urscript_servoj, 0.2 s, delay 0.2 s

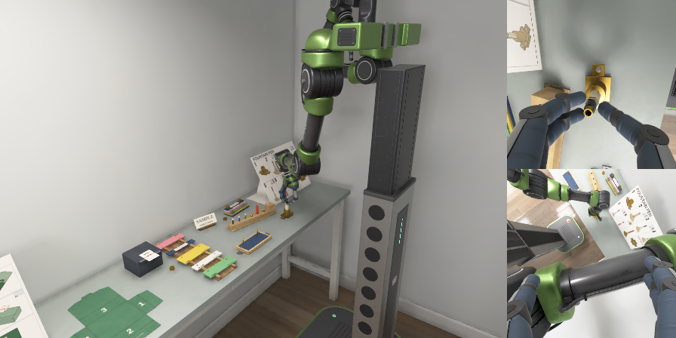R joints 17 81 134 -12 109 0, 246 -234 1629, 10 8 -99, 89 -45 5, 126, tips 0 -75 146, 12 74 147, -12 74 147. L joints -38 16 67 17 -107 36, 425 -70 908, 18 -1 -98, -98 6 -18, 15, tips 0 17 145, 12 -15 147, -12 -15 146. Torso joints 832. Base. Camera -557 1335 1723, 61 -71 -35, -76 -65 -3
servoj([0.2894, 1.4119, 2.3393, -0.2068, 1.8992, 0.0062]) # right
rq_move(0) # right
set_thumb([0.000, -0.075, 0.146]) # right
set_index([0.012, 0.074, 0.147]) # right
set_middle([-0.012, 0.074, 0.147]) # right
servoj([-0.6669, 0.2723, 1.1687, 0.2946, -1.8612, 0.6349]) # left
rq_move(225) # left
set_thumb([0.000, 0.017, 0.145]) # left
set_index([0.012, -0.015, 0.147]) # left
set_middle([-0.012, -0.015, 0.146]) # left
set_torso([0.832])
set_base([0.000, 0.000, 0.0000])

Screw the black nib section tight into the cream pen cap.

servoj([-0.6369, 0.2013, 1.2661, 0.5243, -1.4645, 1.5452]) # left
set_thumb([0.000, 0.016, 0.145]) # left
set_base([0.000, 0.000, -0.0001])
